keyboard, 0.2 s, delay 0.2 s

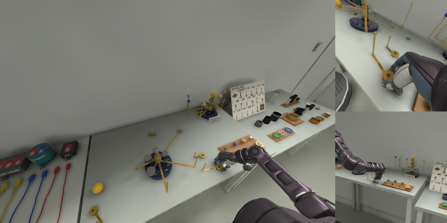R 276 623 295, -29 93 -24, -65 0 76, 19, tips 13 15 105, 12 58 106, 5 36 62, -9 34 56, -18 33 50. Base. Camera 636, 0 63 78, 100 0 0

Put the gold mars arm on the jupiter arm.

> r5 x17 thumb 1 12 -3 index 1 -11 -4 middle 0 0 -3 ring 0 0 -2 little 1 0 -1
